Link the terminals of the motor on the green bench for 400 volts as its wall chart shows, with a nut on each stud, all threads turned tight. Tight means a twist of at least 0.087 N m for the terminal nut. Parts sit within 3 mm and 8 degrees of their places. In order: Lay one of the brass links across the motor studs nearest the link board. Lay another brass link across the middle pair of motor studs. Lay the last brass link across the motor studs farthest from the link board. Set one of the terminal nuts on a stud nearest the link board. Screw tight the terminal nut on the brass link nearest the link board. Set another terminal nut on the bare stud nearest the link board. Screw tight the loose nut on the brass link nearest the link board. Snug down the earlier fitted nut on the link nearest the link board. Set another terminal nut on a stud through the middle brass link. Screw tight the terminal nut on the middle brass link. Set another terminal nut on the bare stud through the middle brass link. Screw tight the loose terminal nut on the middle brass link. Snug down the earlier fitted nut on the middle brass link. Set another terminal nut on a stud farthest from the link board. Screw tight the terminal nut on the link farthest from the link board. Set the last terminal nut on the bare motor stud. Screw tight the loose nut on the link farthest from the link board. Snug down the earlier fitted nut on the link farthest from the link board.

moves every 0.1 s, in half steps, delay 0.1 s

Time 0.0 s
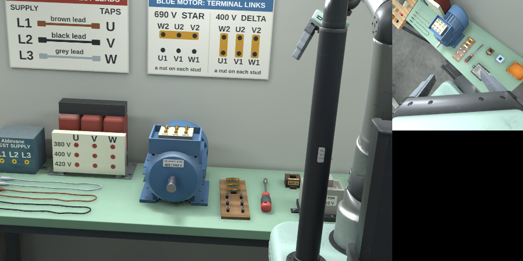C519 R582581627461591512569520569110e605541530

hold
R494510507502494499500
R486526519507484498500
R478544533516460496500
R472562544528432491500
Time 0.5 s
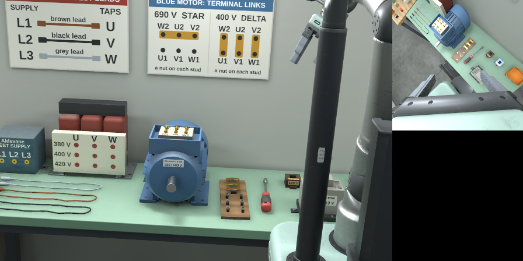C519 R578588632461591511551512585110e606540534

R471570548534414489500
R475570543536406490500
R479566537538406490500
R481562536538406490460
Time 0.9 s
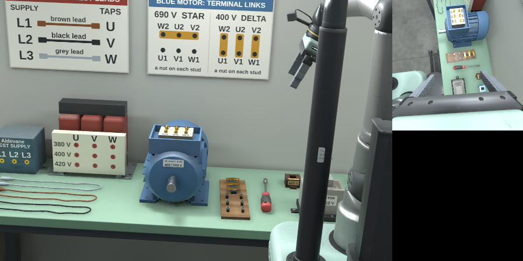C519 R572604641461591509483483597110e609539546

R482560532538404492460
R482560532540404493460
R485558529540406493460
R486558527540406493460
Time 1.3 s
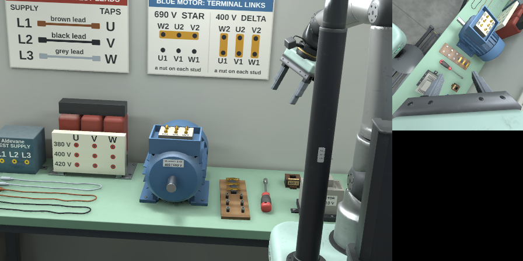C519 R569615648460591507429464560039e609539558

R485558529539404495485
R486560527539404495500
R486560527539406495500
R484560525541406495500
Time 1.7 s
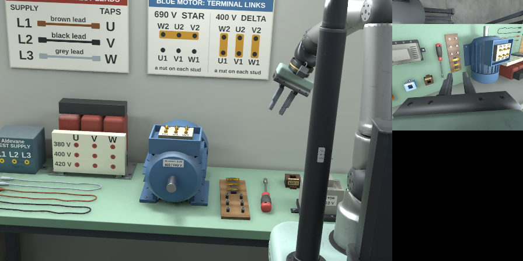C519 R565629654459591504409460485024e609540570

R484564527540406497500
R484566527540406497500
R482572526540404497500
R480578525540404497500
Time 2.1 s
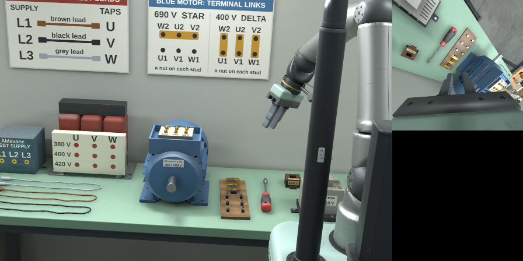C519 R561646660459591502454480414024e609544584

R477588529538414499500
R471598527534426499500
R470602523521450500500
R468596518508480500500
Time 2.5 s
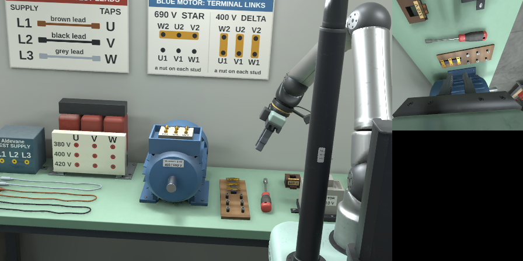C519 R555668666458591500499499400024e610554603

R471576512
R479554506
R487536502
R492522500
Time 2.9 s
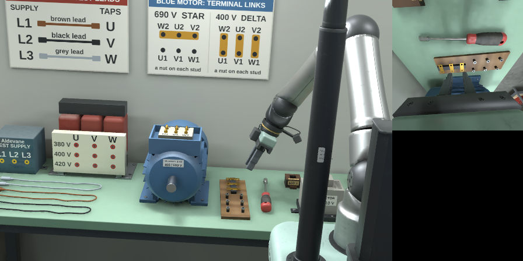C519 R550679667458591500499500400024e608561613

R496512501
R498506499
R498504499
R498502499
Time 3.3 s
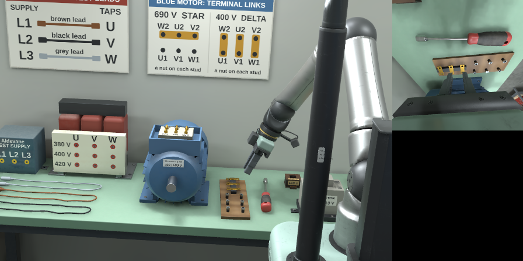C519 R550681667458591500499500400024e608562614

hold
hold
R498502499
R492514491
R486530483
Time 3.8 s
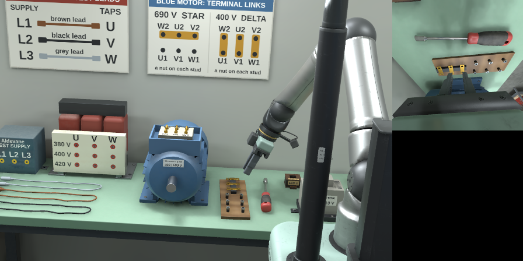C519 R548683666458591500499500400024e607563614

R480542482
R479546487
R481538494
R488528499
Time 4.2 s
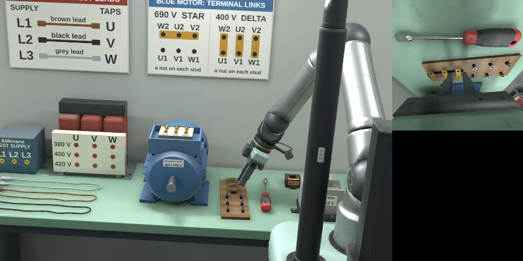C519 R544692663458591500499500400024e605568619

R492518500
R494512500
hold
R498504499
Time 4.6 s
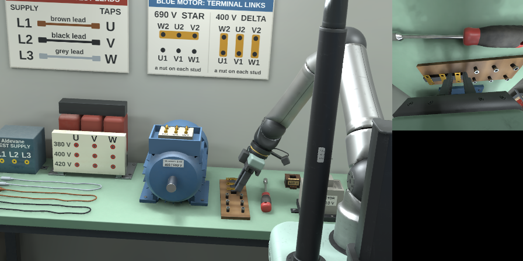C519 R543694663458591500499500400024e604570621

hold
R500502500
R500502500500500500476
hold
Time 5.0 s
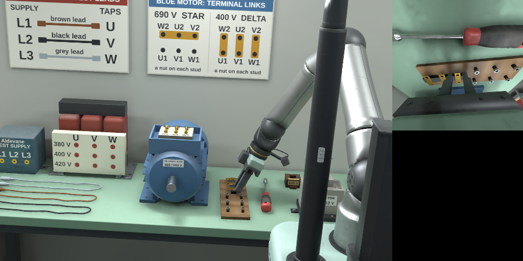C519 R543695663458591500499500400013e604570622

hold
hold
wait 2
R500478500
R500454500500502500500
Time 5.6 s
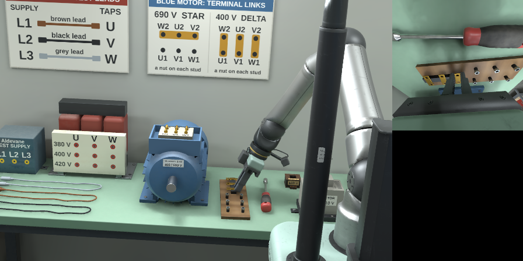C519 R543693663458591500499500400013e604569620

R498426499500520500500
R492406498500540500500
R483392493500558500500
R475390493500568500500
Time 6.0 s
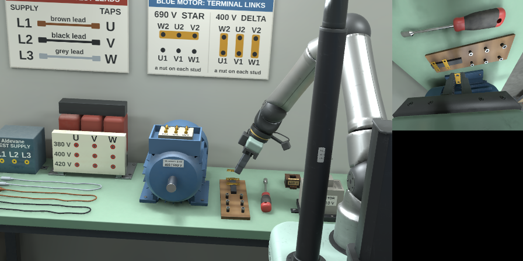C519 R540670663461591515464500407013e600555604

R467404490501566498500
R464424489500560500500
R461434491500558500500
R456438487500558500500
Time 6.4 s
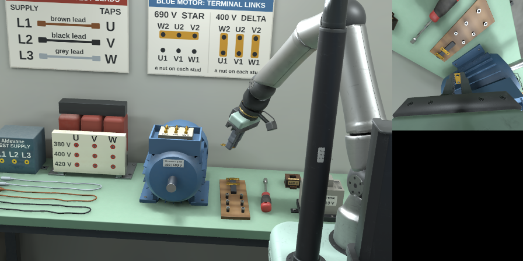C519 R534655661470591530430500429013e589546582

R449444483500556500500
R448448485500556500500
R437446481500560500500
R418442476500566500500
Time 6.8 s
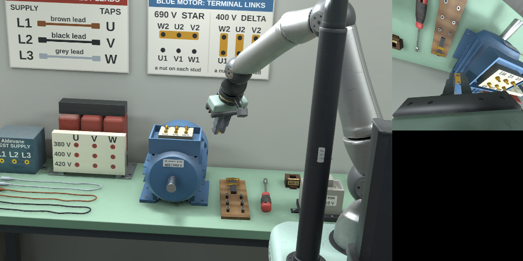C519 R522642657486591539406500465013e579546571

R412452474500562500500
R420468474500550500500
R439488480499532502500
R460506488499516502500
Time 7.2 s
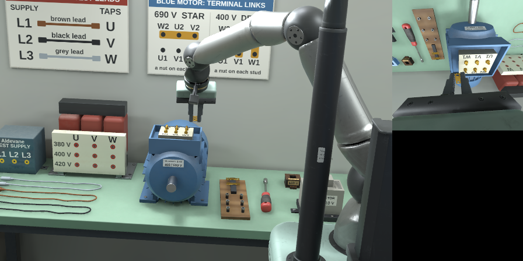C519 R504634651502591542400500504013e565552566

R479516494
R490516497
R498512499500500500500e491504495
R500508500
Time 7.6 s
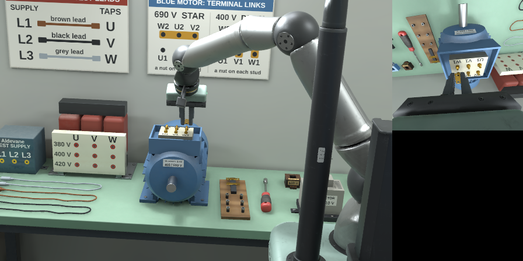C519 R502638651502591542400500505013e561554566

R500504500
R500502500
R500502500
hold
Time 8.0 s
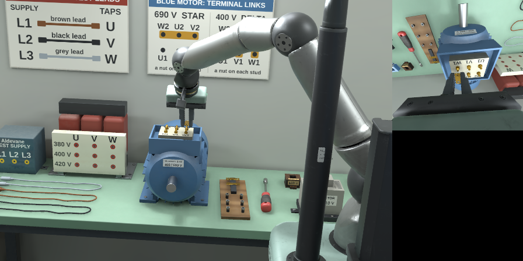C519 R502638651502591542400500505013e561554566

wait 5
R500506500
R499512502
R498512501500498500500
R500510500
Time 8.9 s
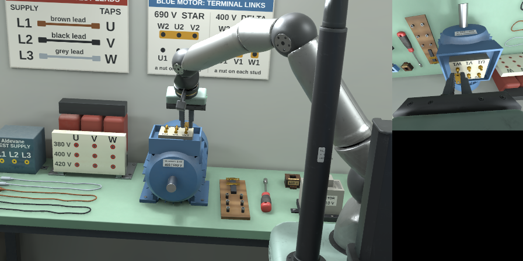C519 R502640651502591542400500505013e560555566

R500508500
R500506500
R500506500
R500508500
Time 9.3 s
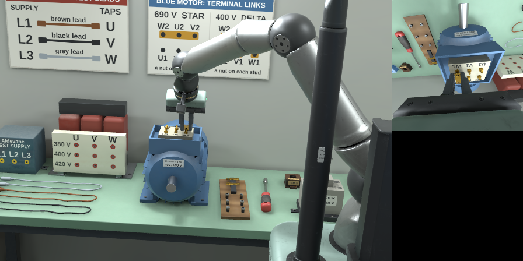C519 R502641651502591542400500504013e560555566

R500508500
R500506500
R500504500
R500504500
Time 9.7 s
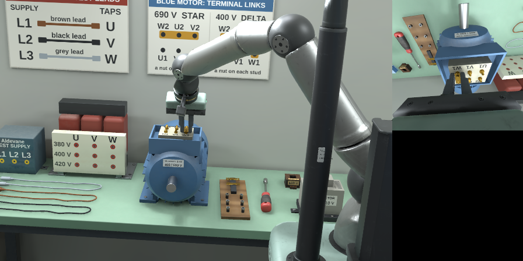C519 R502643651502591542400500504013e559555567

hold
hold
hold
R500500500500500500510
R500500500500500500506
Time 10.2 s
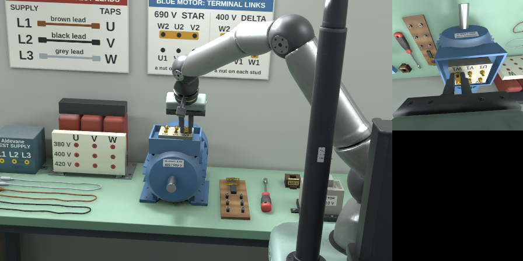C519 R502643651502591542400500504017e559555567

hold
hold
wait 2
R504480501500496500500
R511460505500490500500
